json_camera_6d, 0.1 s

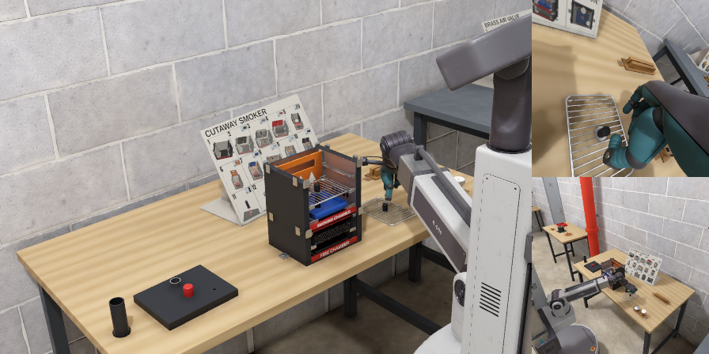R 356 54 2025, 5 92 39, 11 -39 91, 19, tips 17 22 105, 17 75 105, 6 36 86, -9 32 78, -18 32 70. Base. Camera 959, -6 -91 -41
{"arm": {"position": [0.356, 0.054, 2.025], "rotation": [-0.993, 0.004, 0.122, 0.110, -0.393, 0.913], "gripper": 0.019, "thumb": [0.017, 0.022, 0.105], "index": [0.017, 0.075, 0.105], "middle": [0.006, 0.036, 0.086], "ring": [-0.009, 0.032, 0.078], "little": [-0.018, 0.032, 0.070]}, "base": [0.000, 0.000, 0.000]}

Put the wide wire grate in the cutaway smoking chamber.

{"arm": {"position": [0.356, 0.055, 2.025], "rotation": [-0.992, 0.000, 0.125, 0.115, -0.391, 0.913], "gripper": 0.019, "thumb": [0.017, 0.022, 0.105], "index": [0.017, 0.074, 0.105], "middle": [0.006, 0.036, 0.086], "ring": [-0.009, 0.031, 0.077], "little": [-0.018, 0.032, 0.070]}, "base": [0.000, 0.000, 0.000]}
